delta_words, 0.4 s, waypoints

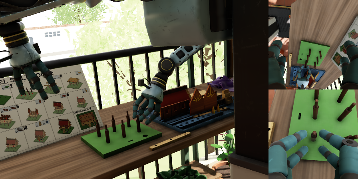R -7 332 935, -52 77 -36, -60 -3 80, 21, tips 18 -19 131, 19 19 131, -19 18 131, -19 -18 131. L -289 141 718, 14 98 16, -73 0 68, 112, tips 19 66 131, 19 -66 131, -19 -66 131, -19 66 131. Base. Camera 398, -2 23 97, 99 11 0

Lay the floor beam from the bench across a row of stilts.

R right 24 up 33 near 24 tipaway 5 cw 1 tipright 9 open 1t501499500i500500500m500500500r500500500 L right 0 tipaway 0 close 1i500500500m500500500r500501500 B500500500
